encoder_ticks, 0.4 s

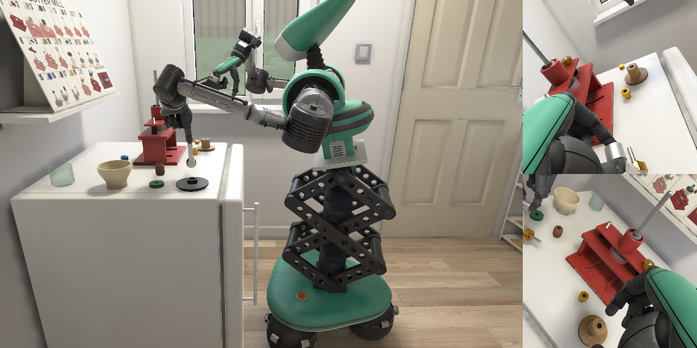R joints 103 13 -57 113 72 -96 59, 394 112 1052, -8 11 -99, 80 61 1, 21, tips 15 22 124, 15 72 125, 6 44 74, -10 40 66, -21 39 60. L joints -42 81 74 96 133 -89 -51, 410 413 972, -7 -26 -96, -51 84 -19, 2, tips 15 -35 124, 16 -59 125, 7 -45 62, -11 -43 56, -22 -42 51. Torso joints 151. Base. Camera 1 1309 1219, 20 -92 -35, -98 -22 2
3224,2197,1405,3335,2873,956,2715,21,15,22,124,15,72,125,6,44,74,-10,40,66,-21,39,60,1565,2973,2890,3139,3564,1032,1462,2,15,-35,124,16,-59,125,7,-45,62,-11,-43,56,-22,-42,51,151,0,0,2048

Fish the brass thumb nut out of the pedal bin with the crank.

3224,2198,1405,3336,2873,957,2714,21,15,22,124,15,72,125,6,44,74,-10,40,66,-21,39,59,1560,3000,2891,3198,3466,1045,1541,0,16,-45,121,18,-49,121,7,-45,62,-10,-42,56,-22,-42,51,151,0,0,2048
